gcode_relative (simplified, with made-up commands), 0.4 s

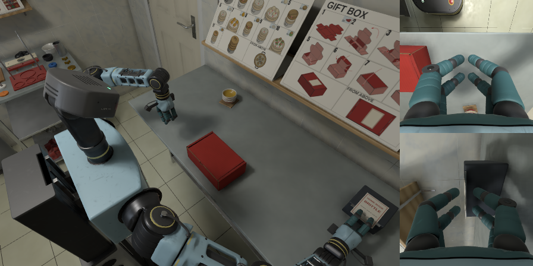R 661 -529 873, 100 2 -4, -4 0 -100, 22, tips 18 -19 131, 19 19 131, -19 19 131, -19 -19 131. L 370 253 950, 0 0 -100, -1 100 0, 5, tips 19 10 131, 19 -11 131, -19 -10 131, -19 11 131. Base. Camera 68 -475 1703, 36 56 -75, 80 -60 -6

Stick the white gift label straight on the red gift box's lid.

T1 G91 G1 X0.7 Y0.2 Z0.5 A0.0 B0.0 C0.0 S21.8
T2 G91 G1 X0.0 Y0.0 Z0.0 A0.0 B0.0 C0.0 S5.5
